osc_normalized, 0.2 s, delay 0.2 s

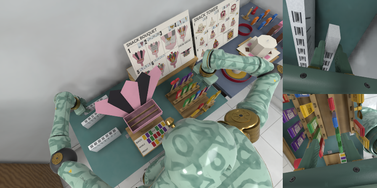R 350 -329 201, -1 1 -100, -100 2 1, 44. L 663 237 54, 1 -18 -98, 100 2 0, 20. Base. Camera 190 105 905, 38 -21 -90, -58 -82 -5

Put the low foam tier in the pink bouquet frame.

[0.000, 0.000, 0.000, 0.000, 0.000, 0.000, 0.20, -0.114, 0.130, 0.234, 0.000, 0.000, 0.000, 0.65, 0.000, 0.000, 0.000]
